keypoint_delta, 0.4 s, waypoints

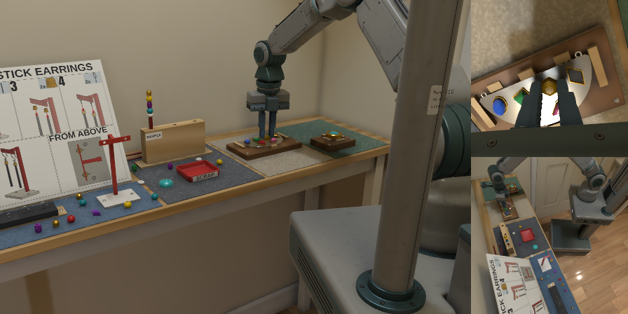R 92 417 1240, -1 100 0, 97 0 25, 16. Camera 455, 0 37 93, 100 -1 0

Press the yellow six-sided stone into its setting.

R499504498486500497516500504
